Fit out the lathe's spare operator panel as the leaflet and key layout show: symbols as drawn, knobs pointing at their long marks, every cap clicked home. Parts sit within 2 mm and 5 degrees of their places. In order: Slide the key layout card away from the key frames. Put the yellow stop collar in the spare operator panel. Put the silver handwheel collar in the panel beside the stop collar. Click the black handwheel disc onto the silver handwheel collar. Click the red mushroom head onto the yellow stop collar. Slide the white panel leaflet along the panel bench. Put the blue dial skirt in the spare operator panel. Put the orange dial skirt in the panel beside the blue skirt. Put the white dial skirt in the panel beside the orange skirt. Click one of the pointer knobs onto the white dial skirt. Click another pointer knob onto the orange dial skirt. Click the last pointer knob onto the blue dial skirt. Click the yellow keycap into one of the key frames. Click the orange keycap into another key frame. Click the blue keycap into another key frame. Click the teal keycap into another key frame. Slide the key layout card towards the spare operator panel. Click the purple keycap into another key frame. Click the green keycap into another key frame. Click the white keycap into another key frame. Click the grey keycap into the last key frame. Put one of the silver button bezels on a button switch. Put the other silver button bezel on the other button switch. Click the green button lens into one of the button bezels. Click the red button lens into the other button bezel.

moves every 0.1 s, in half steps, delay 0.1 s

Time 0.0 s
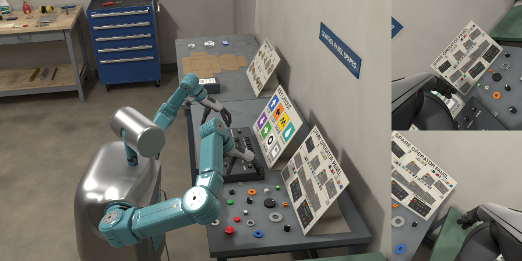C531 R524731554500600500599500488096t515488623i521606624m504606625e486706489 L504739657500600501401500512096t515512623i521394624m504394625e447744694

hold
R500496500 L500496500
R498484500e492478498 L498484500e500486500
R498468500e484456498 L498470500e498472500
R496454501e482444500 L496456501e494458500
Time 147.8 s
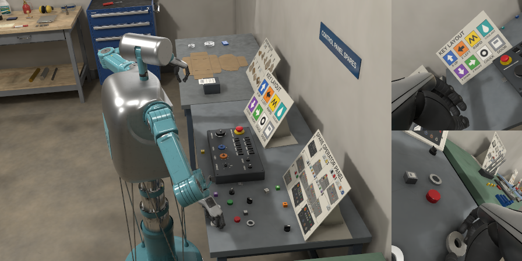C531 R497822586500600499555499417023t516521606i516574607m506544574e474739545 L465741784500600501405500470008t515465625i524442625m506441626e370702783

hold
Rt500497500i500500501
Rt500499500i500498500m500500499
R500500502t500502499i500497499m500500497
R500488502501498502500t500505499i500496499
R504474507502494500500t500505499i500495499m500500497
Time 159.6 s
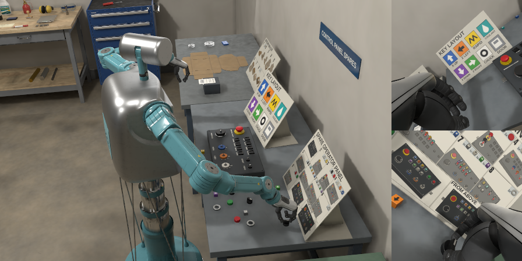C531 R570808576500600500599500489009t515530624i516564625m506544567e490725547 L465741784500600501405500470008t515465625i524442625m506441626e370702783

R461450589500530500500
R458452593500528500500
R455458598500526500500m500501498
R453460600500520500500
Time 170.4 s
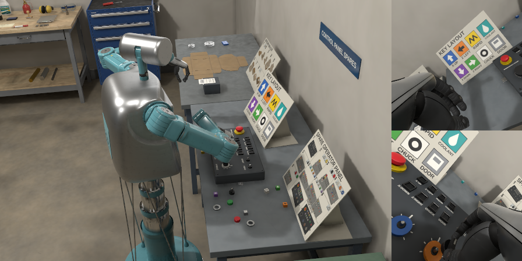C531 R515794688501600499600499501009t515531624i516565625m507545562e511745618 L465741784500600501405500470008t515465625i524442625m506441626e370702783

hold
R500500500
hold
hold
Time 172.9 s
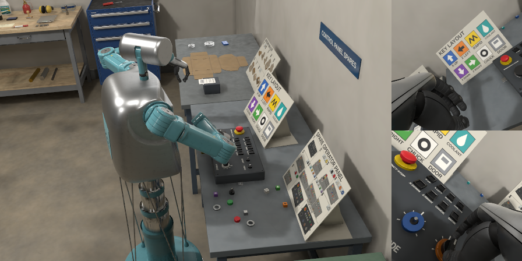C531 R514799690500600500600500504012t515529624i516566625m507545562e509747619 L465741784500600501405500470008t515465625i524442625m506441626e370702783

R500480500t500494500i500504500m500500502
R500478500i499504500m500499506e509486504
R500484500
Rm500500506
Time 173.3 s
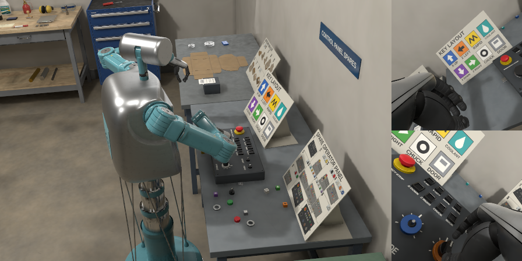C531 R514795690500600500600500504018t515524624i516571625m507544565e511746619 L465741784500600501405500470008t515465625i524442625m506441626e370702783

Rm500500506
Rt500499500
Rm500500503
R501488496500492500500
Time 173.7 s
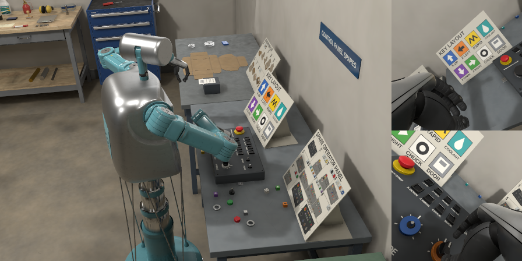C531 R514794690500600500600500504020t515522624i515572625m507543573e511745619 L465741784500600501405500470008t515465625i524442625m506441626e370702783

R503470486500480500500
R503456472500468500500
R504452460500464500500
R504454450500462500500
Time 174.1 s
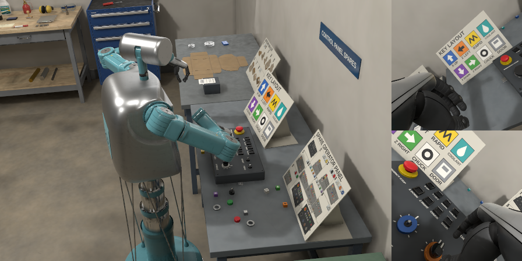C531 R514789687501600500599499516021t515522624i515572625m507544574e514742614 L465741784500600501405500470008t515465625i524442625m506441626e370702783

R506460444500462502500
R507468438500462502500e514454402
R506478434500462502500
R507488432500462502500
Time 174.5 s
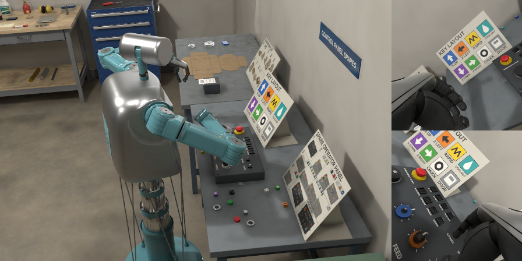C531 R516781676501600500590499543021t515522624i515572625m507544574e518734596 L465741784500600501405500470008t515465625i524442625m506441626e370702783

R507496432500462500500
R507506430500462500500
R508516428500462500500
R508528428500462502500
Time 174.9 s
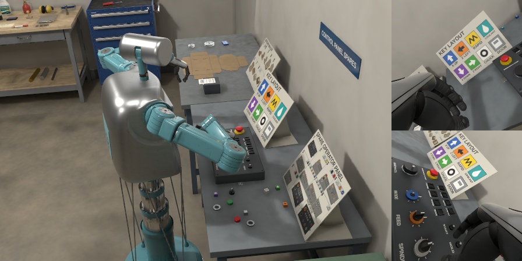C531 R517780661501600500575500566021t515522624i515572625m507544574e514726573 L465741784500600501405500470008t515465625i524442625m506441626e370702783

R507540430500460502500e450464420
R507550432500460500500e452468435
R508560434500462500500
R506566442500464500500
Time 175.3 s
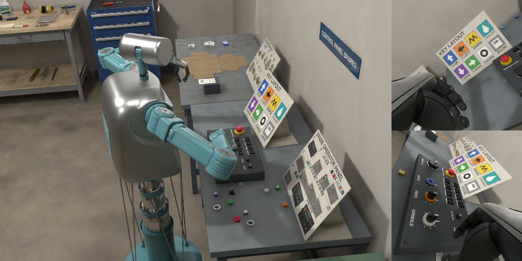C531 R518787646500600500553500585021t515522624i515572625m507544574e504719556 L465741784500600501405500470008t515465625i524442625m506441626e370702783

R506568452500466500500
R504564466500470500500
R503556480500478500500
R502538490500486500500
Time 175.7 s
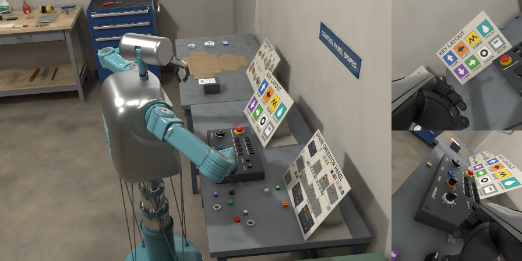C531 R520801636500600500532500595021t515522624i515572625m507544574e500717551 L465741784500600501405500470008t515465625i524442625m506441626e370702783

R501518496
R500504498500498500500
hold
hold
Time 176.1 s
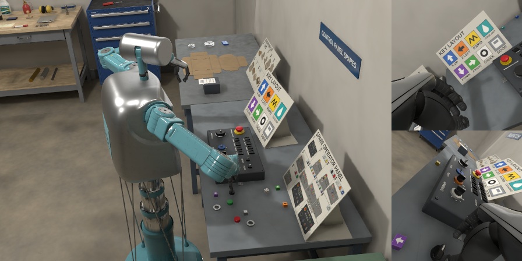C531 R520806635500600500525500597021t515522624i515572625m507544574e501718553 L465741784500600501405500470008t515465625i524442625m506441626e370702783

R498512501
R497524503500500502500
R498532501
R500534500
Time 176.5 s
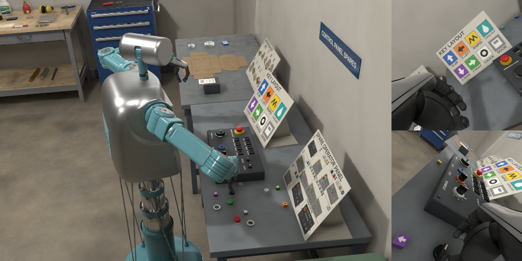C531 R519809635500600500525500597021t515522624i515572625m507544574e501720554 L465741784500600501405500470008t515465625i524442625m506441626e370702783

R500528500
R500518502
R500508500
hold
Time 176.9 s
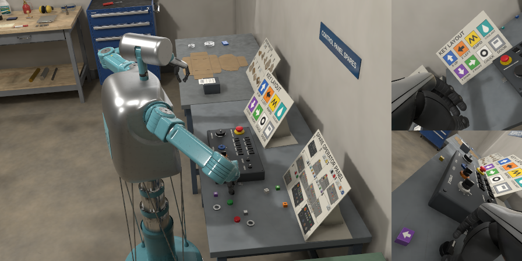C531 R519814635499600500525500597021t515522624i515572625m507544574e502723556 L465741784500600501405500470008t515465625i524442625m506441626e370702783

hold
Rt501503500i500498500
Rt501505500i500496500
Rt500505500i500496500
Rt500504500i500496500
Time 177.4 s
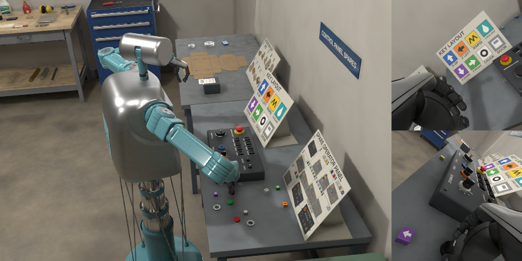C531 R519814635499600500525500597018t515524624i515570625m507544574e502723556 L465741784500600501405500470008t515465625i524442625m506441626e370702783

Rt500504500i500496500
Rt500504500i500496500
Rt500501500i500495500
Rt500506498i501493498
Rt501514496i502486496m500500497
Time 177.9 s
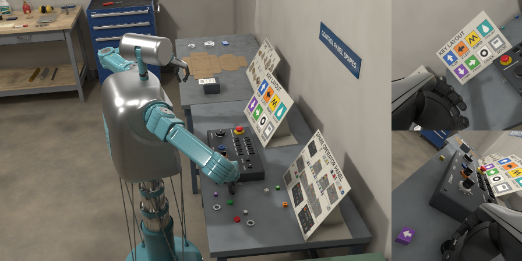C531 R519814635499600500525500597011t515528625i515566626m507544574e502723556 L465741784500600501405500470008t515465625i524442625m506441626e370702783

Rt502521493i503481493
R500498500m500500497
R500484500t502521493i503481493m500500497
R500466502500502500500m500500497
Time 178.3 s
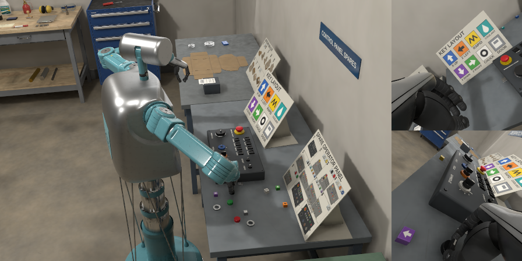C531 R519814635499600500525500597009t515530624i515564625m507544571e502723555 L465741784500600501405500470008t515465625i524442625m506441626e370702783

R500446506500508500500m500500497
R499430512500516500500
R497418528500524500500m500500497
R497414547500532500500e509492506
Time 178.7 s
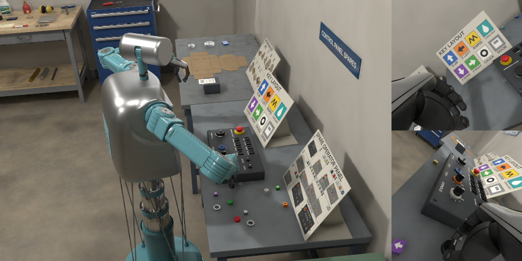C531 R519804636500600500531500595009t515530624i515564625m507544567e500719552 L465741784500600501405500470008t515465625i524442625m506441626e370702783

R494420565500536500500m500500497
R495432577500538500500
R493448585500538500500
R492458589500538500500m500501499
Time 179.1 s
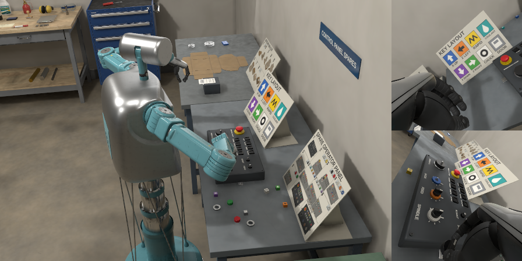C531 R518788648499600500553501585009t515530624i515564625m507544564e505720557 L465741784500600501405500470008t515465625i524442625m506441626e370702783

R491470593500538500500e557538611
R491480595500538500500e551536628
R492492597499538498500
R492498599499538498500
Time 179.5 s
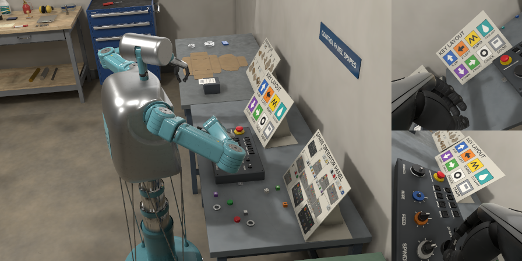C531 R517781668499600500574501567009t515530624i515564625m507545563e516728579 L465741784500600501405500470008t515465625i524442625m506441626e370702783

R490510598500538500500
R490518598500538500500e491536634
R491528595500538498500e478532629
R490536590500538498500e469530618
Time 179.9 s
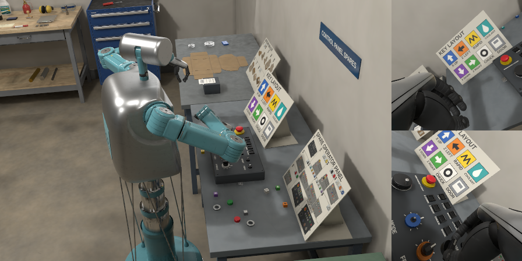C531 R515782688499600500590501544009t515530624i515564625m507545563e518737608 L465741784500600501405500470008t515465625i524442625m506441626e370702783

R490542580500536498500
R493544568500534498500
R496542550500530500500
R496536534500526500500
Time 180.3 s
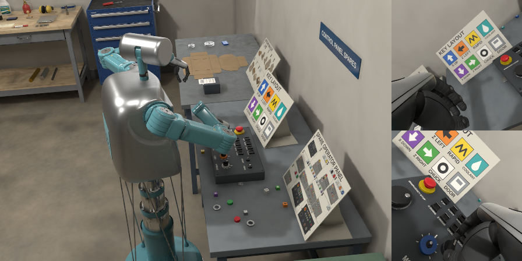C531 R513790705500600499598500519009t515530624i515564625m507545563e510743630 L465741784500600501405500470008t515465625i524442625m506441626e370702783

R500522516500516498500
hold
R500502500
hold
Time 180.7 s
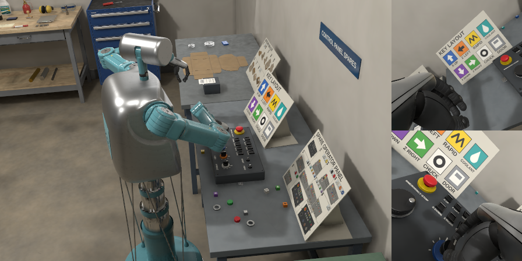C531 R513795710500600499600500506009t515530624i515564625m507545563e505745637 L465741784500600501405500470008t515465625i524442625m506441626e370702783

R500500500
R502500500
R504502501502498500500
R504506501
R502510500500498500500
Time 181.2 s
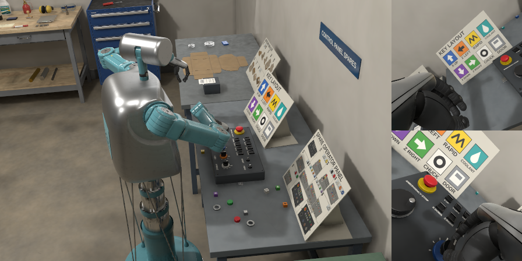C531 R513796710500600500600500507009t515530624i515564625m507545563e505745637 L465741784500600501405500470008t515465625i524442625m506441626e370702783

R500514500
R500516502
R500518500
R500518500
